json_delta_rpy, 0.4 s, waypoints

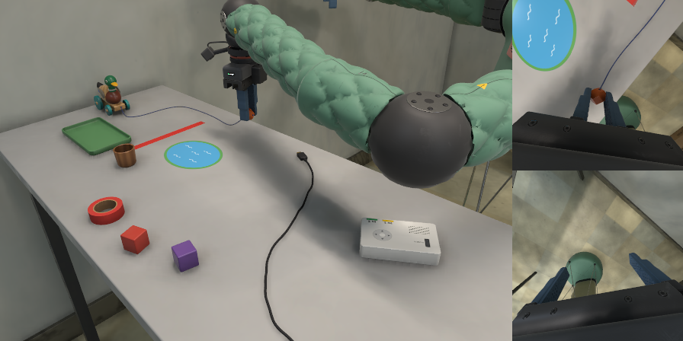R 552 -327 1037, 0 0 -100, 0 -100 0, 110. L 786 54 864, 0 0 -100, -50 -87 0, 24. Camera 740 968 1239, 4 -86 -50, -100 -1 -6

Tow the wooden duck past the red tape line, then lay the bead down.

{"right": {"position": {"x": -0.3, "y": 0.0, "z": 0.0}, "rotation": {"roll": -0.1, "pitch": -0.1, "yaw": 0.0}}, "left": {"position": {"x": 24.6, "y": 141.4, "z": 58.3}, "rotation": {"roll": -0.2, "pitch": 0.1, "yaw": -7.6}, "grip": 0.00}}
